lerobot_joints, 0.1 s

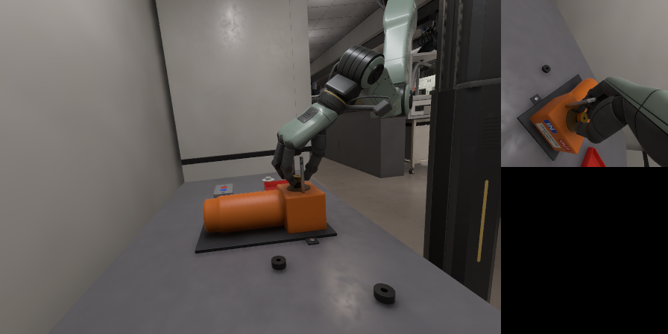R joints -64 15 93 -35 -85 23, 427 431 127, 17 -31 -94, 87 49 -1, 19, tips 21 37 148, 31 76 149, 7 74 149, -13 49 72. Torso joints 771. Camera 391 964 260, 27 -94 -19, -96 -26 -10
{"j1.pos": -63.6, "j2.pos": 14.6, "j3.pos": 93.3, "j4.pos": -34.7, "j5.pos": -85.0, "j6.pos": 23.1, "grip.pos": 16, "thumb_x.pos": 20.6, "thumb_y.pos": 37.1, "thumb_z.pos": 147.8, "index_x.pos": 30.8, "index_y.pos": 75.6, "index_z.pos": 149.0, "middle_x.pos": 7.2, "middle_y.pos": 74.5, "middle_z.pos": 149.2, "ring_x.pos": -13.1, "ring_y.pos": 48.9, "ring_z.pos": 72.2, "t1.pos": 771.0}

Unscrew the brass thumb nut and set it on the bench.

{"j1.pos": -60.1, "j2.pos": 9.9, "j3.pos": 99.7, "j4.pos": -24.4, "j5.pos": -76.2, "j6.pos": 4.8, "grip.pos": 3, "thumb_x.pos": 21.6, "thumb_y.pos": 59.4, "thumb_z.pos": 140.2, "index_x.pos": 29.2, "index_y.pos": 66.3, "index_z.pos": 146.1, "middle_x.pos": 7.1, "middle_y.pos": 63.8, "middle_z.pos": 144.4, "ring_x.pos": -13.1, "ring_y.pos": 49.8, "ring_z.pos": 70.2, "t1.pos": 771.1}
